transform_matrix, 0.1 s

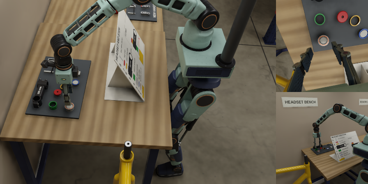R 603 233 110, -1 0 -100, 0 -100 0, 58. Base. Camera 427 1128 1167, -9 -65 -75, -100 5 8
matrix: 1.000 -0.001 -0.011 0.603 -0.001 -1.000 0.000 0.233 -0.011 0.000 -1.000 0.110; gripper: 0.058
base: 0.000 0.000 0.000

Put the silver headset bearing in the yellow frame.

matrix: 1.000 -0.001 -0.001 0.609 -0.001 -1.000 0.005 0.239 -0.001 -0.005 -1.000 0.103
